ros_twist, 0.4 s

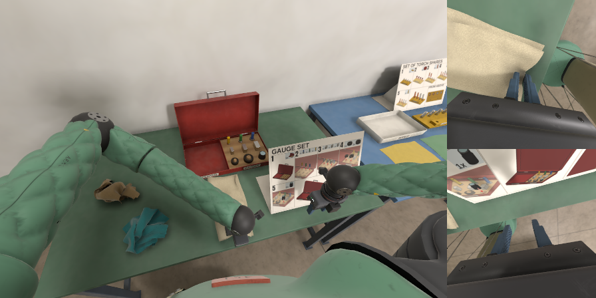R 328 -434 117, 0 0 -100, -2 -100 0, 43. L 350 -130 14, 12 -1 -99, -99 2 -12, 11. Base. Head -14 49. Camera 135 -27 794, 64 -16 -75, -25 -97 0

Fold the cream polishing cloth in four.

right_twist: {linear: {x: 0.000, y: 0.000, z: 0.000}, angular: {x: 0.00, y: 0.00, z: 0.00}}
right_gripper: {position: 0.043}
left_twist: {linear: {x: 0.013, y: 0.000, z: 0.000}, angular: {x: 0.01, y: 0.01, z: 0.00}}
left_gripper: {position: 0.004}
cmd_vel: {linear: {x: 0.000, y: 0.000}, angular: {z: 0.000}}
head: {pan: 0.00, tilt: 0.00}
